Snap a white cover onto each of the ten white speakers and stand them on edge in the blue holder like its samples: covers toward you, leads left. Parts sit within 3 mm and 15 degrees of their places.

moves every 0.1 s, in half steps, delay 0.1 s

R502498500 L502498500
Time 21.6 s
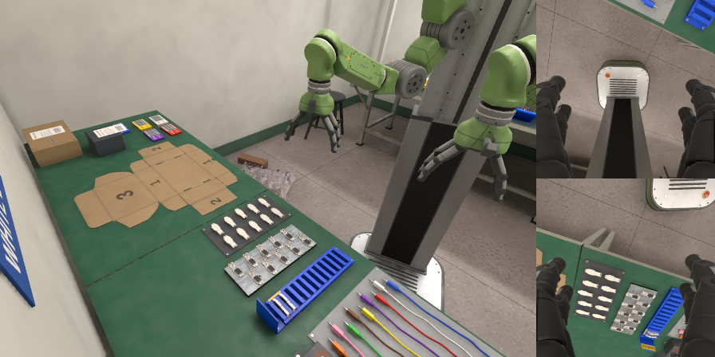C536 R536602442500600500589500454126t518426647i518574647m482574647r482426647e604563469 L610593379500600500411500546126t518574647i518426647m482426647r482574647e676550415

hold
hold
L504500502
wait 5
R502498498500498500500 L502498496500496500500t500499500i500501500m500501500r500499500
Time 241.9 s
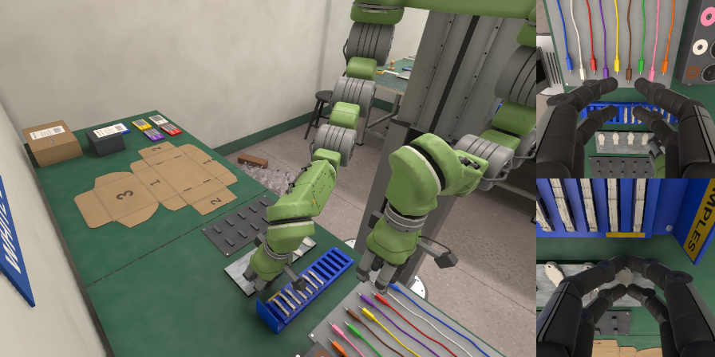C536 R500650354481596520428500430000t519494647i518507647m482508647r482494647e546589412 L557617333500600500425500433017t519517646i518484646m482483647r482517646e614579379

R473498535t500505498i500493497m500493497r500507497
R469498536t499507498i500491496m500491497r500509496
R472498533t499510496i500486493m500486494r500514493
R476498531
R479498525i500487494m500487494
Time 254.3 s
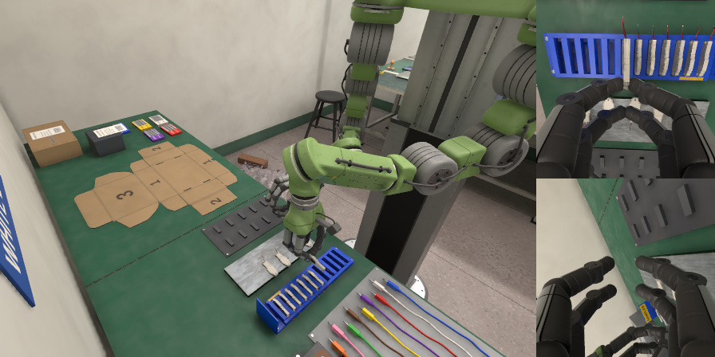C536 R507631400421550464555583492021t518481646i518519646m482519646r482481646e582616493 L527638366505600495425500434001t519509646i518492646m482495646r482506645e597592388

R447492517495560431500 L521528513498500514500
R450494510495556429500 L507518507499498506500
R457496503497552427500
R469498490502538426500 L500500500500500500500
R482500480504522424500
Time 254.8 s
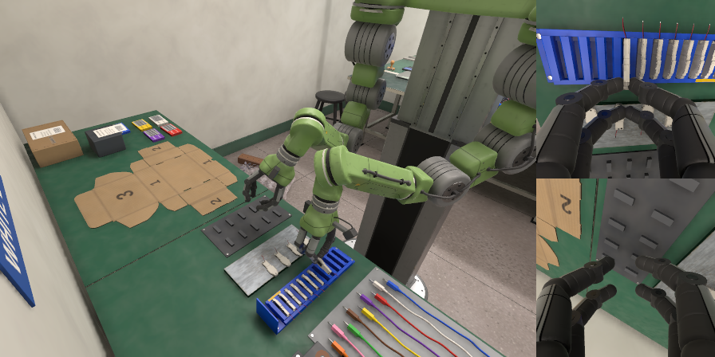C536 R495631405456590495581537454021t518481646i518519646m482519646r482481646e565611461 L532643369492599493426490433001t519508646i518492646m482495646r482506645e609602392

R502502470502510440500
R521506462501506462500e460448467 L504498502e498502500
R526508471500502482500
hold
R506502499
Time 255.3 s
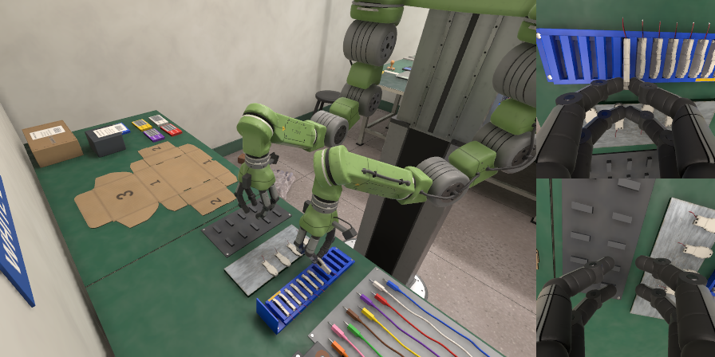C536 R496633398500600500584500445021t518481646i518519646m482519646r482481646e549596448 L532643369492599493426490434001t519508646i518492646m482495646r482506645e609602392

hold
hold
L500510500
L502522500500502500500
L504526501
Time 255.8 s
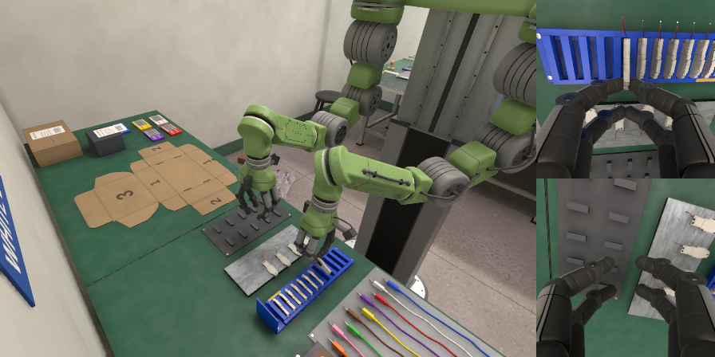C536 R497633398500600500584500445021t518481646i518519646m482519646r482481646e549596448 L532644369492599493426490434001t519509646i518492646m482495646r482506645e609602392

L502522500498502502500
L502516500498502502500
L502510500
L502504498500502500500
L504502497
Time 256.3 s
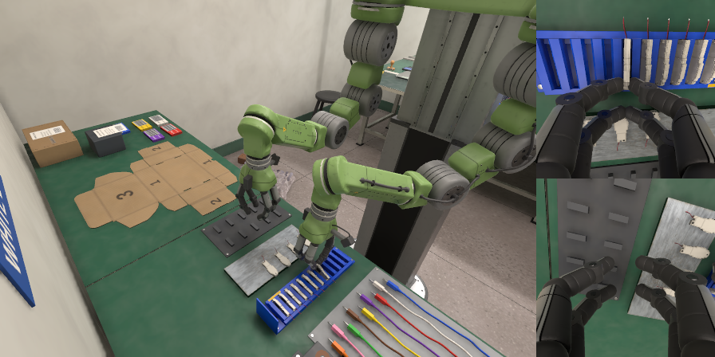C536 R497633398500600500584500445021t518481646i518519646m482519646r482481646e549596448 L532650369492599492425489435001t519509646i518492646m482495646r482506645e610605392

hold
L504500499t500491496i500512495m500512494r500488494
L506500499t500496498i500505498m500505498r500495498
L506500501t500501500i500499500m500499500r500501500
Lm500499500r500501500
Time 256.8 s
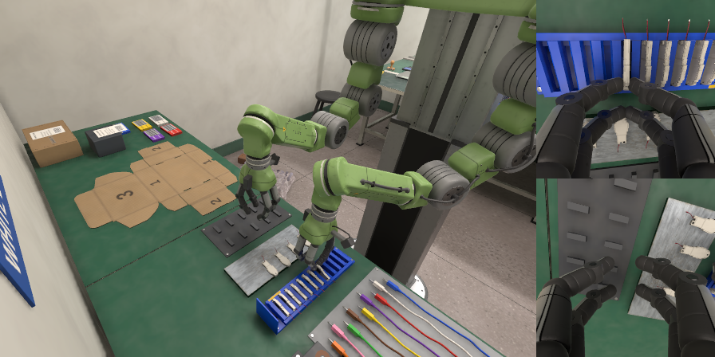C536 R497633398500600500584500445021t518481646i518519646m482519646r482481646e549596448 L532650369492599493424489436001t519509646i518491646m482495646r482506646e610605392

Lt500502500i500498500m500498500r500502500
L504492501t500502500i500498500m500498500r500502500
R502498500500502500500t500501500i500499500m500499500r500501500 L504480499t500501500m500499500r500501500
R506500487502522502500t500503499i500496499m500496499r500504499e501494490 L512450487t500505500i500494500m500492500r500507500e496496498
R512502469505548507500t500501500i500499500m500499500r500501500 L522420471502500498500r500507500
